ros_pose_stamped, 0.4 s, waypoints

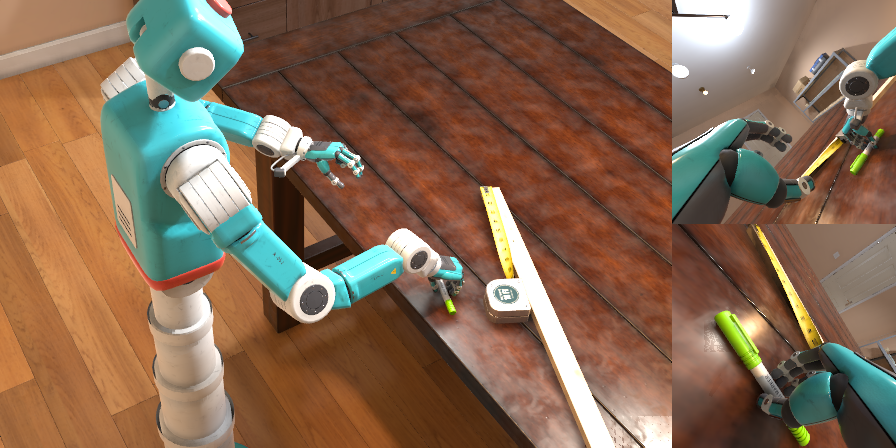R 424 -234 11, 9 0 -100, 98 -17 9, 15, tips 10 14 82, 13 40 82, 3 38 84, -8 36 81, -19 35 73. L 344 -27 145, 35 -65 -67, -51 47 -72, 34, tips 10 -9 82, 15 -53 83, 4 -53 83, -6 -26 44, -14 -26 39. Camera -323 -1016 1199, 39 60 -70, 85 -53 2
right_pose: {position: {x: 0.4241, y: -0.2340, z: 0.0115}, orientation: {x: 0.763, y: 0.644, z: 0.035, w: 0.028}}
right_gripper: {position: 0.0146}
right_thumb: {thumb_x: 0.0102, thumb_y: 0.0141, thumb_z: 0.0824}
right_index: {index_x: 0.0133, index_y: 0.0395, index_z: 0.0825}
right_middle: {middle_x: 0.0032, middle_y: 0.0376, middle_z: 0.0835}
right_ring: {ring_x: -0.0083, ring_y: 0.0363, ring_z: 0.0807}
right_little: {little_x: -0.0186, little_y: 0.0349, little_z: 0.0730}
left_pose: {position: {x: 0.3445, y: -0.0270, z: 0.1451}, orientation: {x: -0.323, y: 0.855, z: -0.403, w: 0.053}}
left_gripper: {position: 0.0342}
left_thumb: {thumb_x: 0.0099, thumb_y: -0.0088, thumb_z: 0.0822}
left_index: {index_x: 0.0154, index_y: -0.0534, index_z: 0.0827}
left_middle: {middle_x: 0.0037, middle_y: -0.0525, middle_z: 0.0826}
left_ring: {ring_x: -0.0062, ring_y: -0.0262, ring_z: 0.0438}
left_little: {little_x: -0.0138, little_y: -0.0259, little_z: 0.0389}

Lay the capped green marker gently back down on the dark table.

right_pose: {position: {x: 0.4244, y: -0.2339, z: 0.0115}, orientation: {x: 0.763, y: 0.644, z: 0.035, w: 0.028}}
right_gripper: {position: 0.0261}
right_thumb: {thumb_x: 0.0102, thumb_y: 0.0121, thumb_z: 0.0814}
right_index: {index_x: 0.0132, index_y: 0.0478, index_z: 0.0825}
right_middle: {middle_x: 0.0032, middle_y: 0.0486, middle_z: 0.0825}
right_ring: {ring_x: -0.0083, ring_y: 0.0501, ring_z: 0.0807}
right_little: {little_x: -0.0182, little_y: 0.0507, little_z: 0.0722}
left_thumb: {thumb_x: 0.0100, thumb_y: -0.0086, thumb_z: 0.0818}
left_index: {index_x: 0.0157, index_y: -0.0542, index_z: 0.0827}
left_little: {little_x: -0.0137, little_y: -0.0259, little_z: 0.0389}
